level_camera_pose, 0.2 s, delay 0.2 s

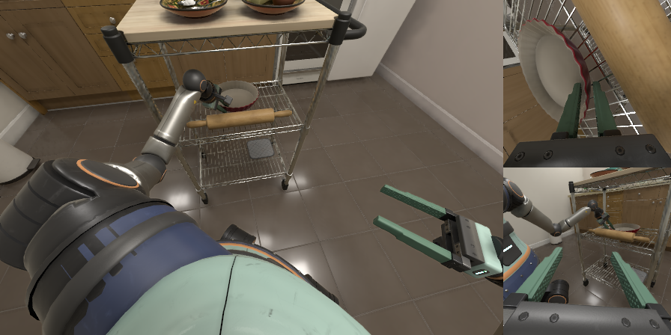R 255 303 120, -80 7 60, 60 18 78, 80. L -114 447 614, 23 79 56, -30 61 -74, 18. Camera 1030, 0 83 57, 100 0 0
R564576280420507560560518578080 L472612404523579556470561426018

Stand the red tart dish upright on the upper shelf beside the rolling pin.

L471608401524577558471563428018
